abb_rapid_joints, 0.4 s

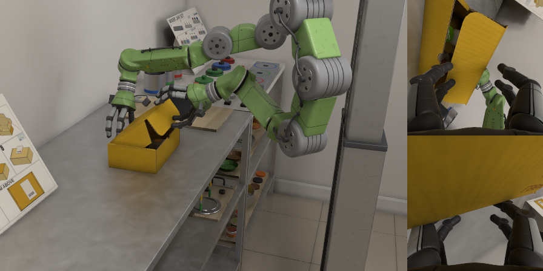R joints -5 38 24 19 59 -95 -62, 644 -23 47, 0 50 -86, 0 86 50, 60, tips 19 -38 147, 18 37 146, -18 38 147, -18 -38 147. L joints -49 -36 39 105 -26 -77 -85, 466 8 168, 89 -1 -46, 43 35 83, 81, tips 18 49 147, 18 -49 147, -18 -48 146, -18 49 147. Torso joints 765. Base. Camera 30 1438 720, 20 -90 -39, -97 -23 3
T_ROB_R: MoveAbsJ [-5.0,37.7,24.3,18.6,59.1,-94.8,-61.8], vmax, fine, tool0;
T_ROB_R: g_MoveTo 59.9;
T_ROB_R: Set_thumb [18.7,-38.5,146.7];
T_ROB_R: Set_index [18.4,37.4,146.3];
T_ROB_R: Set_middle [-18.4,38.1,146.6];
T_ROB_R: Set_ring [-18.4,-37.8,146.6];
T_ROB_L: MoveAbsJ [-49.3,-36.1,38.7,104.6,-25.9,-76.7,-85.2], vmax, fine, tool0;
T_ROB_L: g_MoveTo 81.5;
T_ROB_L: Set_thumb [18.1,48.8,146.6];
T_ROB_L: Set_index [18.4,-48.7,146.6];
T_ROB_L: Set_middle [-18.4,-47.8,146.4];
T_ROB_L: Set_ring [-18.4,48.5,146.6];
Set_torso [765.0];
Set_base [0.0,0.0,0.0];

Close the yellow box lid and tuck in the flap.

T_ROB_R: MoveAbsJ [-5.0,37.5,24.4,18.7,59.1,-94.9,-61.7], vmax, fine, tool0;
T_ROB_R: g_MoveTo 62.0;
T_ROB_R: Set_thumb [19.2,-38.3,147.1];
T_ROB_R: Set_index [18.4,38.8,146.4];
T_ROB_R: Set_middle [-18.4,38.3,146.9];
T_ROB_R: Set_ring [-18.4,-37.7,146.6];
T_ROB_L: MoveAbsJ [-48.6,-34.2,35.0,101.5,-34.9,-68.5,-83.8], vmax, fine, tool0;
T_ROB_L: g_MoveTo 76.2;
T_ROB_L: Set_index [18.4,-44.1,146.9];
T_ROB_L: Set_middle [-18.4,-49.5,146.6];
T_ROB_L: Set_ring [-18.4,49.2,146.5];
Set_base [-0.1,0.0,0.0];
